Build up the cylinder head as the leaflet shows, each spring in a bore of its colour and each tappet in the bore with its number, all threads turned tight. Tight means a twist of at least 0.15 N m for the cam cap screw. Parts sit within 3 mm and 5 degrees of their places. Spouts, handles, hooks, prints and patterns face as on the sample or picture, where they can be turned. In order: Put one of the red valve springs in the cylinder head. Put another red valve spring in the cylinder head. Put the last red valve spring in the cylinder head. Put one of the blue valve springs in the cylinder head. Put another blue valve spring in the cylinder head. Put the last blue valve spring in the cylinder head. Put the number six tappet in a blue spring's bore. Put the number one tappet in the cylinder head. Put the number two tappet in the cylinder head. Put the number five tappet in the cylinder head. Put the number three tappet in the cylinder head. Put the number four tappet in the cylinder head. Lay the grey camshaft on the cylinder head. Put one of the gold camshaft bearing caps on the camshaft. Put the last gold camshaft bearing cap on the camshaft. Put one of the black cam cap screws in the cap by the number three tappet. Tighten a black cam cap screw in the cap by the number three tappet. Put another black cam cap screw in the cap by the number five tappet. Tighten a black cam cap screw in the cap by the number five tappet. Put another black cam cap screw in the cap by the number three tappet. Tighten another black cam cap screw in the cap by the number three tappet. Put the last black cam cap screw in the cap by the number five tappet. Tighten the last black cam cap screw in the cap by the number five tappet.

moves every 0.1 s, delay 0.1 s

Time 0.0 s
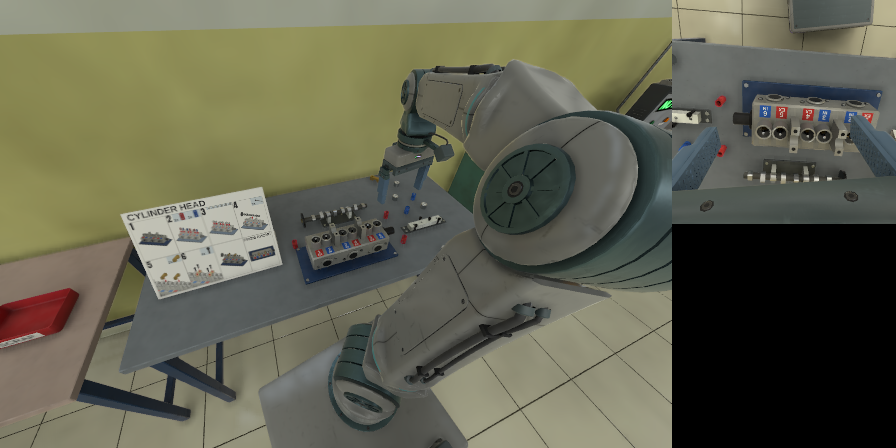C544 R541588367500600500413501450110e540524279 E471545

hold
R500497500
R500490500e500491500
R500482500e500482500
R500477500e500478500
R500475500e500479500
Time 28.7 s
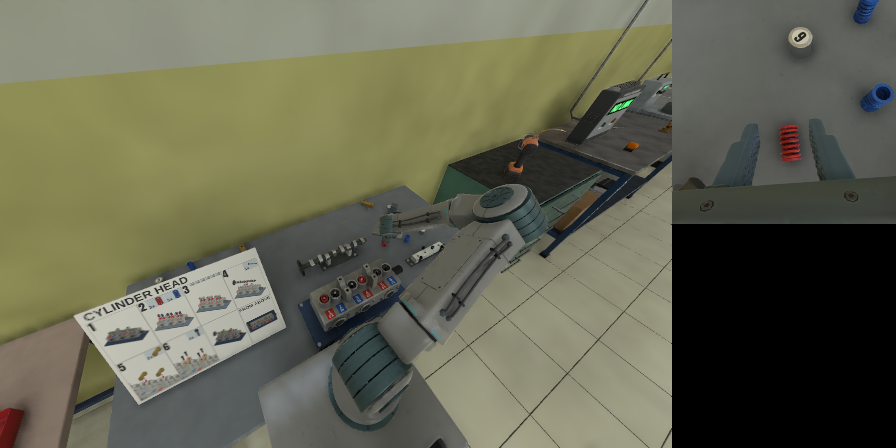C544 R554680419514581557597500476041e583573331 E471545

R501504502483500504500e494503509
R500504501482500504500e498510510
R500504500482500505500e500515511
R499503500482500505500
R500503499481500505500
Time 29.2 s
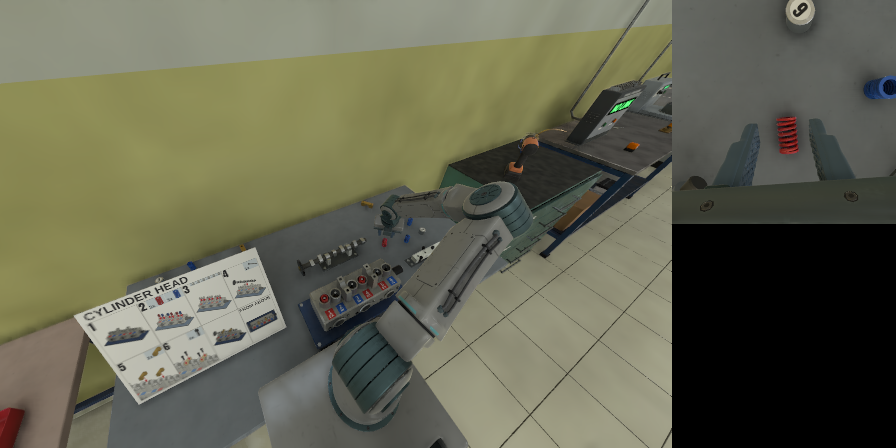C544 R554682419508595529597500476041e581576336 E471545

R500503500481500505500
R501503500482500505500
R501503500482500504500
R501502499482500504500
R500502500482499504500
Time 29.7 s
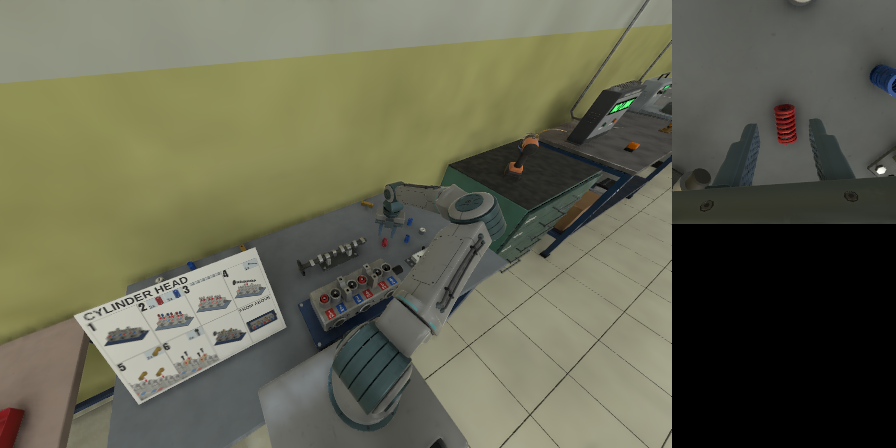C544 R555683419499600495597500476041e579589345 E471545

R500501500483500504500
R501501500483500504500
R501501500486500503500
R500501500490500502500
R500500500495500501500
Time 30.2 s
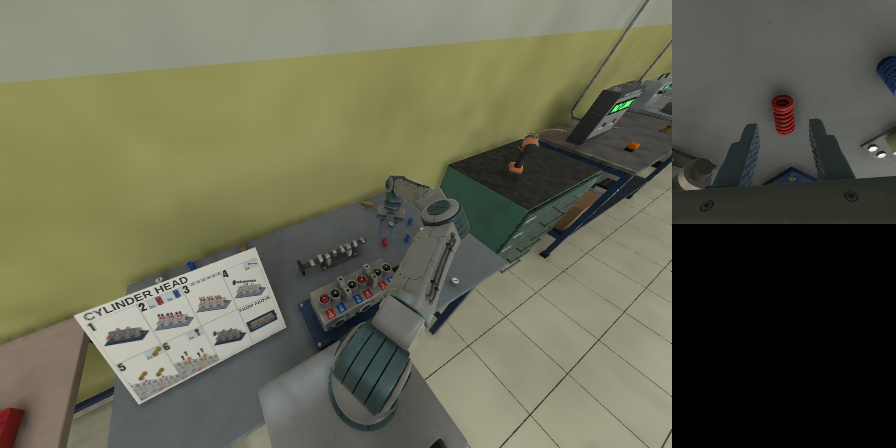C544 R555684419491593465597500476041e570602356 E471545

hold
hold
R500505500
R500511499
R500514499
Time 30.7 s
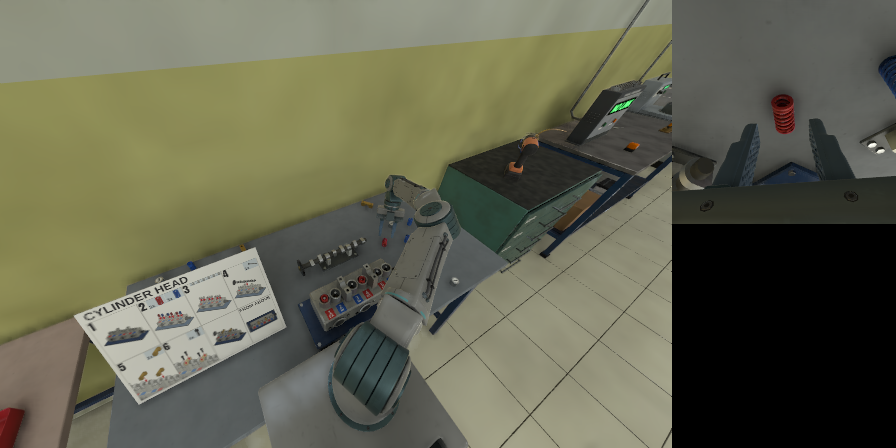C544 R555685419490592461597500476041e567605358 E471545

R500514499
R499514499
R499512500
R499507500
hold
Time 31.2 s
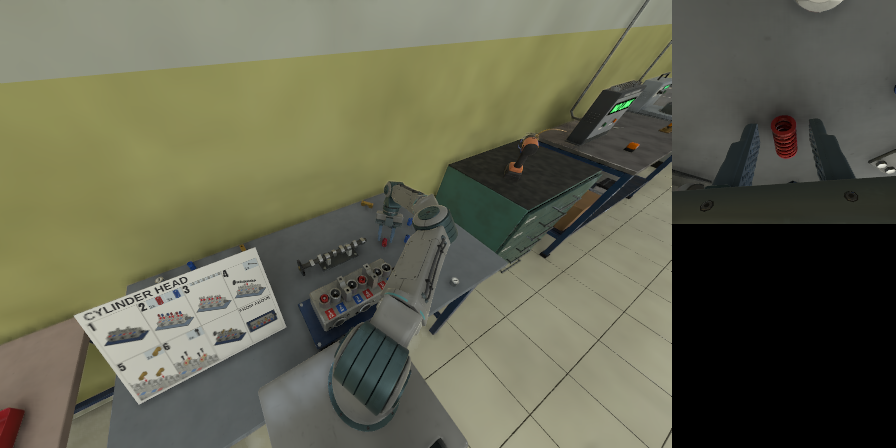C544 R555693419490592461597500476041e567610359 E471545

hold
hold
hold
R500500500500500500460
hold
hold
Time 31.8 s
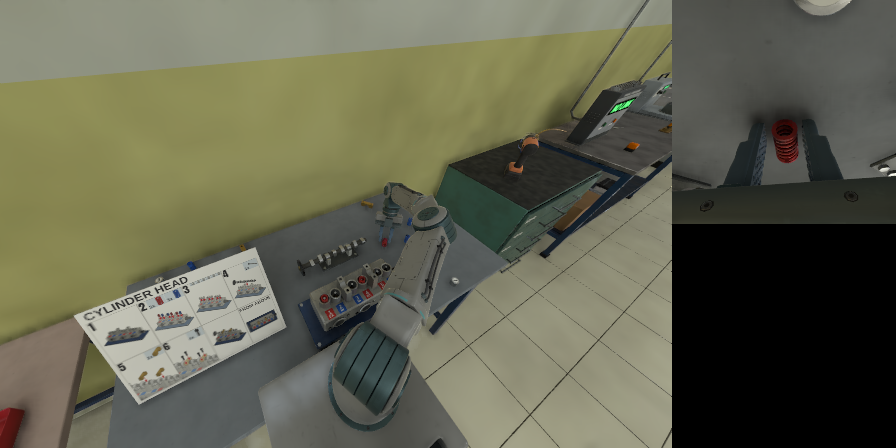C544 R555693419491592461597500476020e567610359 E471545

hold
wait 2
R500492500
R500485500501501499500
R500483502505503496500
R499486504509505492500e505471493
